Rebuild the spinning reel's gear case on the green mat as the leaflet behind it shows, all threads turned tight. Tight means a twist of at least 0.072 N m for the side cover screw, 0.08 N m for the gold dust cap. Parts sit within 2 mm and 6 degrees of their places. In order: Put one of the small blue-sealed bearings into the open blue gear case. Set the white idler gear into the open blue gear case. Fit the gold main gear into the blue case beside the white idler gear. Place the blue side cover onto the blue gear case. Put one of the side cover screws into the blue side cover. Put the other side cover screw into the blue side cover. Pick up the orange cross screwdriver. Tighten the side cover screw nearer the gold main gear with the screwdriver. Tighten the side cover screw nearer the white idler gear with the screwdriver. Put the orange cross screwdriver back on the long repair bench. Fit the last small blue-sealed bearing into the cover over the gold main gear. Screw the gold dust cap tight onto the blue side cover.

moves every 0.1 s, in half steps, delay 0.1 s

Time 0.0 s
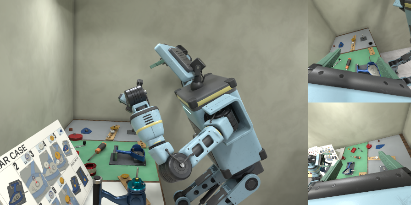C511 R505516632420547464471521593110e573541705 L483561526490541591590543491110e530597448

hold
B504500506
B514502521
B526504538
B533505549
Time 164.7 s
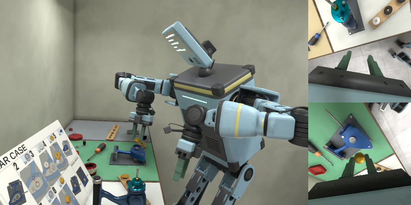C511 R492603532487598485590505458031e464539608 L529597431476596483544526586049e609539402

B489498478
hold
hold
hold
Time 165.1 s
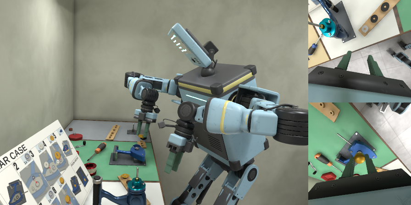C511 R496603544486598486587505451031e473539622 L525597440475596485550526583049e602539404

hold
hold
hold
hold
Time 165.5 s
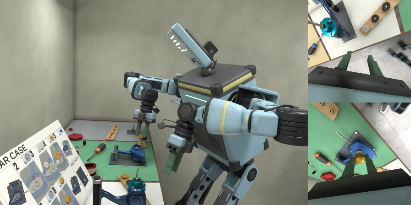C511 R495603543486598486587505451031e473539621 L524597439475596485550526583049e602539404

R494506494508478496500
R488514488516454492500
R484520484520442488500
R482522484520438486500
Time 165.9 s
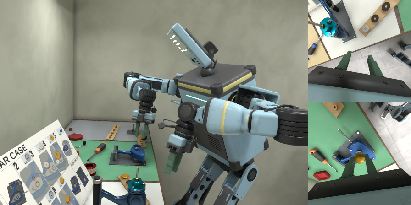C511 R494605542491599490594505467031e472539619 L524597439475596485550526583049e602539404

R488532490514456490500
R496538496506480498500
R500524498
R500508500
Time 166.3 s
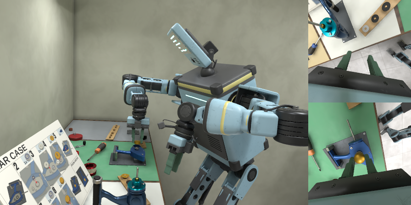C511 R491611540500600500600500498031e471543613 L524597439475596485550526583049e602539404

hold
R500500500500500498500
hold
hold
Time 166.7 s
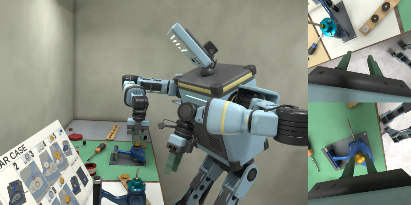C511 R492612539500600500600500499031e471543613 L524597439475596485550526583049e602539404

R500516500e500500496
R500530498
R498528498
R500518500500508500500
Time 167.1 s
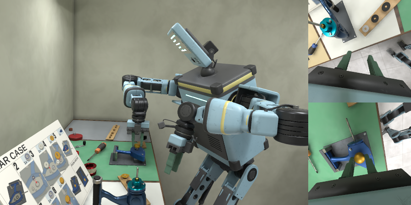C511 R491616539500600500600500499031e471544612 L524597439475596485550526583049e602539404

R500508500500548500500
R500504502502592500500
R500504502502612500500
R500504502502614500500e500506500
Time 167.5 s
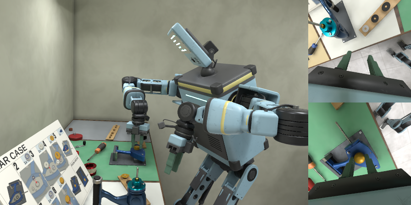C511 R491618539500600500593500464031e471546612 L525597439475596485550526583049e602539404

R502504502502616500500
R502504500502616498500
R502504500500614498500
R502504500500614500500e500508500
